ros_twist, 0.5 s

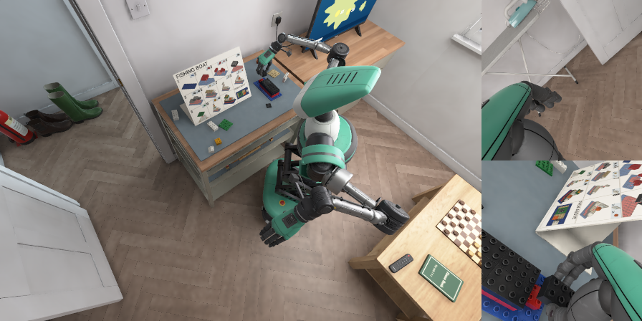R 393 -488 99, 5 -6 -100, 71 70 0, 27, tips 15 26 124, 24 68 125, 6 68 125, -10 43 56, -22 42 51. L 245 500 265, 0 1 -100, -77 -64 0, 96, tips 15 12 123, 21 -106 124, 4 -106 125, -13 -107 122, -28 -104 102. Base. Camera 379 674 1054, 4 -46 -88, -98 -17 4

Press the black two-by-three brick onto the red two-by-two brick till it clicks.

right_twist: {linear: {x: 0.001, y: -0.001, z: -0.042}, angular: {x: 0.12, y: -0.06, z: 0.05}}
right_gripper: {position: 0.011}
right_thumb: {thumb_x: 0.006, thumb_y: 0.052, thumb_z: -0.027}
right_index: {index_x: -0.002, index_y: -0.028, index_z: -0.010}
right_middle: {middle_x: -0.003, middle_y: -0.026, middle_z: -0.014}
right_ring: {ring_x: 0.000, ring_y: -0.001, ring_z: 0.000}
right_little: {little_x: 0.000, little_y: 0.000, little_z: 0.000}
left_twist: {linear: {x: 0.000, y: 0.000, z: 0.000}, angular: {x: 0.00, y: 0.00, z: 0.00}}
left_gripper: {position: 0.096}
left_thumb: {thumb_x: 0.000, thumb_y: 0.000, thumb_z: 0.000}
left_index: {index_x: 0.000, index_y: 0.000, index_z: 0.000}
left_middle: {middle_x: 0.000, middle_y: 0.000, middle_z: 0.000}
left_ring: {ring_x: 0.000, ring_y: 0.000, ring_z: 0.000}
left_little: {little_x: 0.000, little_y: 0.000, little_z: 0.000}
cmd_vel: {linear: {x: 0.000, y: 0.000}, angular: {z: 0.000}}
